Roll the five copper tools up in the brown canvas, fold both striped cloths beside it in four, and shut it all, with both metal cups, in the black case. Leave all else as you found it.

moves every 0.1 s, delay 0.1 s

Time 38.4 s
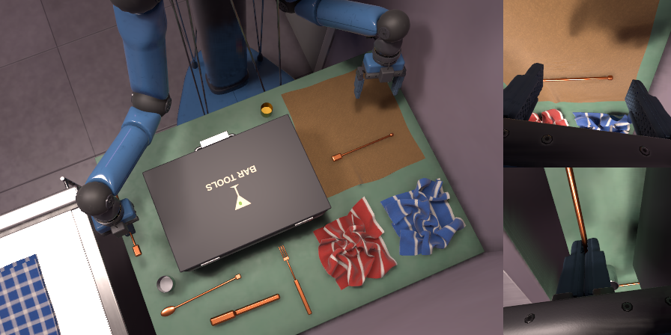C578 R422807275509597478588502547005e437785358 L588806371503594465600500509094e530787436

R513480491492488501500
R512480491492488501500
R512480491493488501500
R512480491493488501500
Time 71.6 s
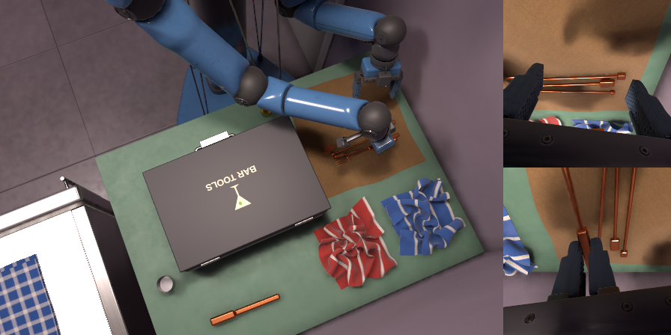C578 R589814337529596504459509591011e499774363 L588813371503594465600500509094e530793436

R506530521510510500500
R504524513506506500500
R501518504
R500516500
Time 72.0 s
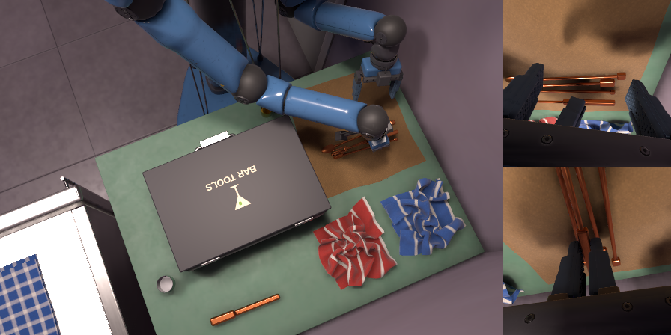C578 R591825343529595510468500595011e499775365 L588813371503594465600500509094e530793436

R499515500
R499508500
R500502500
hold
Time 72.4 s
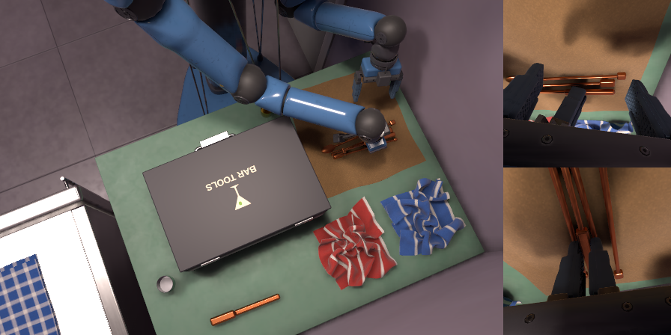C578 R591829343529595509468500595011e499775365 L588813371503594465600500509094e530793436

hold
R500500500501500499510
R500500500501500499509
R500501500500500500500
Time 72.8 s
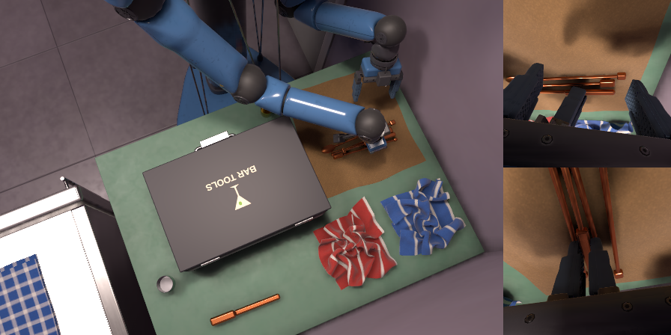C578 R591829343529595510468500595011e499775365 L588813371503594465600500509094e530793436

hold
hold
hold
R499490499
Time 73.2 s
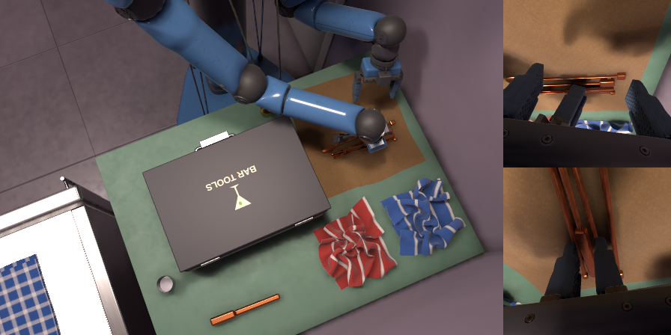C578 R591829343529595510468500595020e499775365 L588813371503594465600500509094e530794436

R497474499
R493465492497499500503
R487465481492498501500
R485468475489498502506
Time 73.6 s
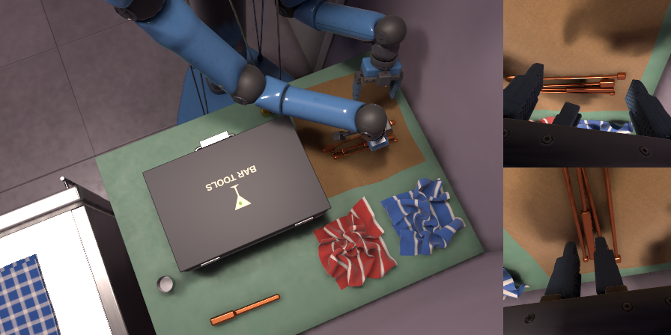C578 R587816339529596505467505594020e497776364 L588813371503594465600500509094e530793436

R484469473488497503500
R484468472488497503509
R484467472488497502500
R484467472488497502503
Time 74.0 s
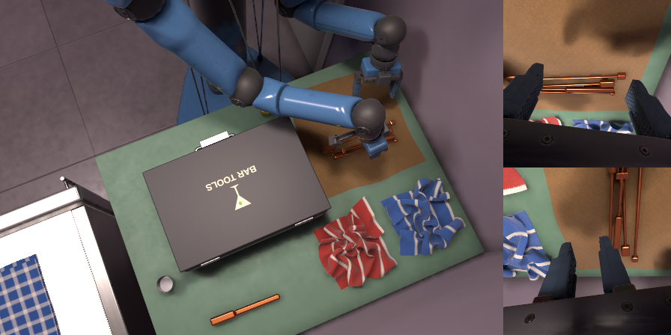C578 R580802327526596488462521590029e497776362 L588813371503594465600500509094e530793436

R484468472488497503500
R483475471490498503500
R481489468495500502500
R479499466498501502500
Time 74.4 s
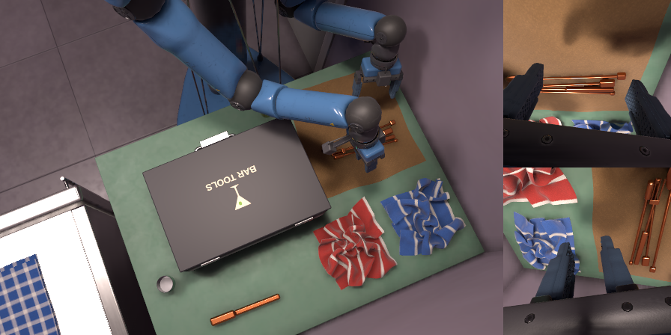C578 R573792314523594476459532586032e496775359 L588813371503594465600500509094e530793436

R478502467499501502500
R479502467499501502500
R479501467499501502500
R479500467499501502500
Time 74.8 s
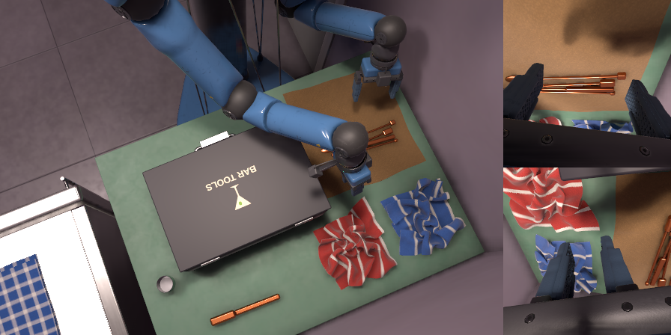C578 R563792299520595475460531586032e493775352 L588813371503594465600500509094e530793436

R479501467500501502500
R479501467500501502500
R479501467499501502500
R479501467499502501500
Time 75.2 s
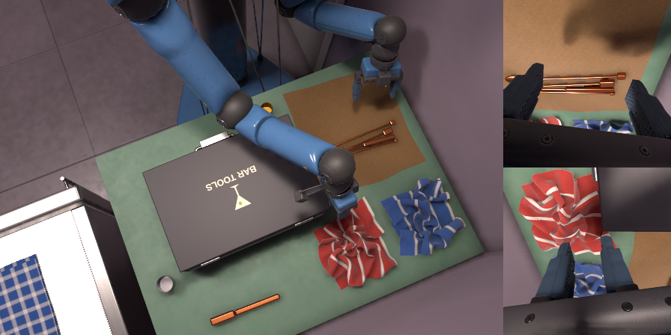C578 R554793284517595474460530586032e490773346 L588813371503594465600500509094e530793436

R480501467499502501500
R480501467499501502500
R479501467499501502500
R477502469
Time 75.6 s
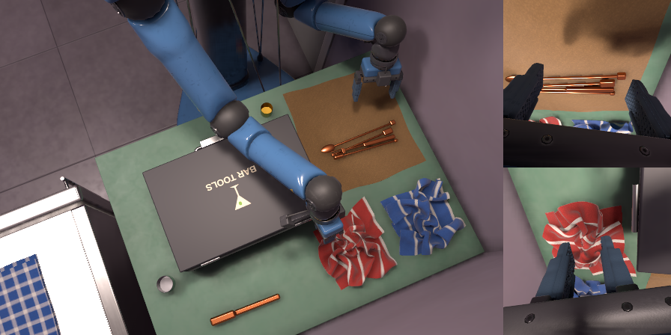C578 R544794269514595473461530587032e487771338 L588813371503594465600500509094e530793436

R473504473500501501500
R471506475
R471507475500501501500
R471507475
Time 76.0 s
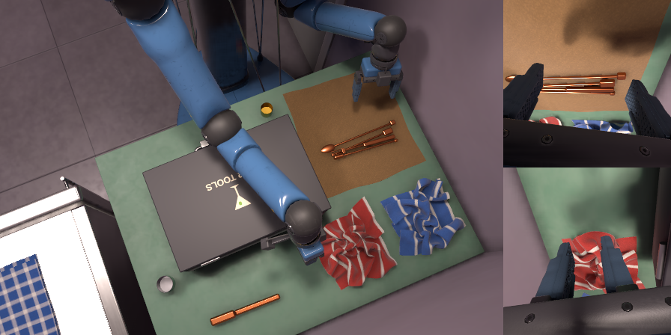C578 R532796257512596473462530588032e481770333 L588813371503594465600500509094e530793436

R471506475
R471506475500501500500
R471506475501501501500
R471506475
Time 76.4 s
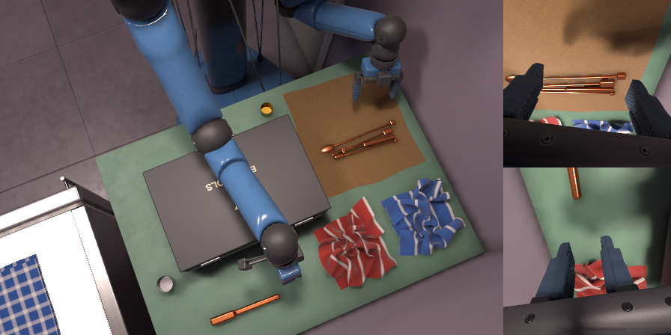C578 R519799246512596474462528588032e476768327 L588813371503594465600500509094e530793436

R471507476
R470507475500501500500
R470506475
R474511479501501501500
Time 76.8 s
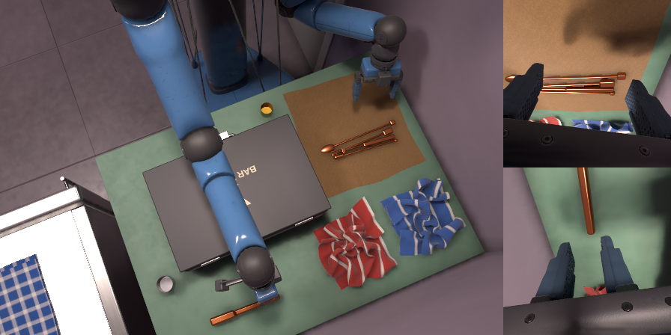C578 R506803234511596475463528589032e470765321 L588813371503594465600500509094e530793436

R481519485501502501500
R485524489501502501500
R485525490501502501500
R485525490501502500500
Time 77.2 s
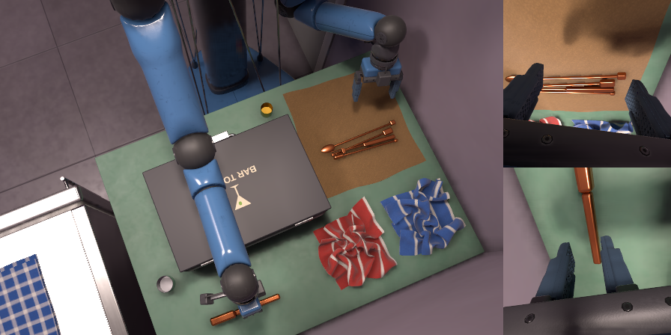C578 R498812229509597477465525590032e467762318 L588813371503594465600500509094e530793436

R485526490501502500500
R489520492
R495509497
hold
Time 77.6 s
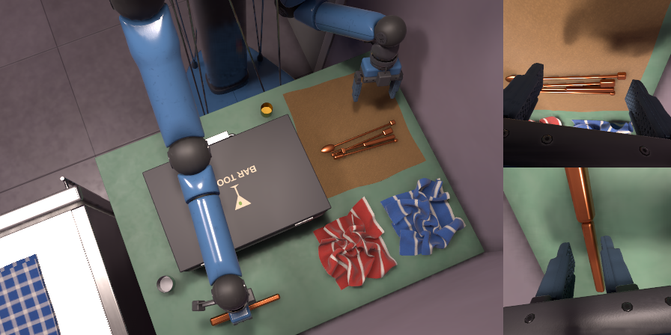C578 R493821225509597478467524591032e465760315 L588813371503594465600500509094e530793436

hold
R500499500
hold
hold
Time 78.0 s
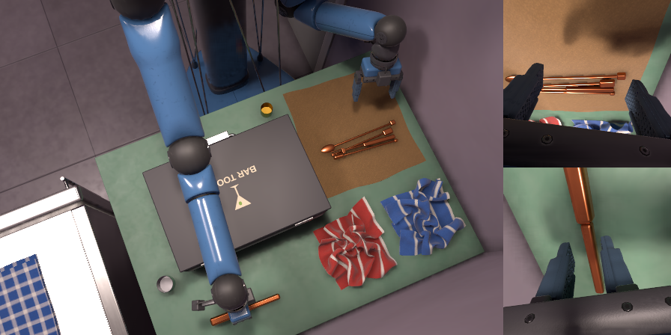C578 R493821225509597477467524591032e465760315 L588813371503594465600500509094e530793436

hold
R501507499
R502515498
R503518498
